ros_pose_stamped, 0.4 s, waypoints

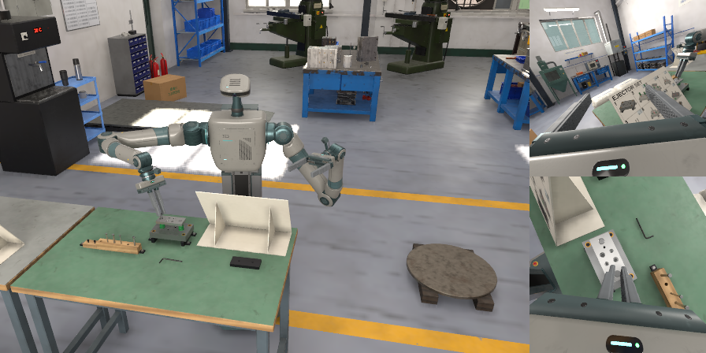R 479 -339 984, 29 30 -91, 72 -70 0, 14. L 442 317 1184, 71 -70 -7, -71 -70 -13, 128. Base. Camera 2177 189 2002, -90 -2 -44, -2 100 -1
right_pose: {position: {x: 0.4786, y: -0.3391, z: 0.9835}, orientation: {x: -0.900, y: -0.381, z: -0.196, w: 0.082}}
right_gripper: {position: 0.0137}
left_pose: {position: {x: 0.4416, y: 0.3170, z: 1.1839}, orientation: {x: 0.657, y: -0.322, z: 0.645, w: 0.219}}
left_gripper: {position: 0.1280}
base: {forward: 0.0000, left: 0.0000, turn_left: 0.000}

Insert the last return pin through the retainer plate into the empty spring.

right_pose: {position: {x: 0.4781, y: -0.3391, z: 0.9677}, orientation: {x: -0.900, y: -0.381, z: -0.196, w: 0.082}}
right_gripper: {position: 0.0000}
left_pose: {position: {x: 0.4415, y: 0.3172, z: 1.1839}, orientation: {x: 0.657, y: -0.322, z: 0.645, w: 0.219}}
base: {forward: 0.0000, left: 0.0002, turn_left: 0.000}
